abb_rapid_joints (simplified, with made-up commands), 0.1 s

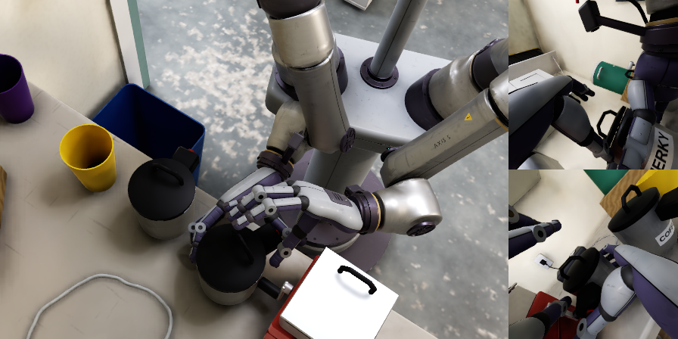R joints -23 35 140 43 -80 66, 524 -187 70, 91 37 -18, 35 -93 -11, 106, tips 17 -38 118, 31 136 123, 6 136 124, -20 136 119. L joints -32 41 121 -38 -66 -29, 516 -180 151, 64 -66 -38, 19 62 -76, 106, tips 17 12 136, 28 -115 137, 6 -116 138, -18 -116 134. Camera 796 -173 913, -45 -4 -89, -24 97 7
T_ROB_R: MoveAbsJ [-23.1,34.8,139.8,42.6,-80.0,65.8], v10, fine, tool0;
T_ROB_R: g_MoveTo 105.6;
T_ROB_R: Set_thumb [16.6,-37.7,118.2];
T_ROB_R: Set_index [30.8,135.7,122.8];
T_ROB_R: Set_middle [5.5,135.8,124.3];
T_ROB_R: Set_ring [-19.8,136.5,119.4];
T_ROB_L: MoveAbsJ [-31.5,41.1,121.5,-37.5,-66.1,-29.4], v10, fine, tool0;
T_ROB_L: g_MoveTo 105.6;
T_ROB_L: Set_thumb [16.6,12.1,135.7];
T_ROB_L: Set_index [28.4,-114.9,137.3];
T_ROB_L: Set_middle [5.5,-115.6,137.8];
T_ROB_L: Set_ring [-17.6,-116.0,133.8];

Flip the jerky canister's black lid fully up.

T_ROB_R: MoveAbsJ [-23.1,34.8,139.8,42.6,-79.9,65.9], v10, fine, tool0;
T_ROB_R: Set_thumb [16.4,-36.3,118.8];
T_ROB_R: Set_index [31.0,133.2,124.0];
T_ROB_R: Set_middle [5.5,133.9,125.2];
T_ROB_R: Set_ring [-19.8,137.0,119.3];
T_ROB_L: MoveAbsJ [-31.7,41.4,120.9,-37.4,-65.9,-29.3], v30, fine, tool0;
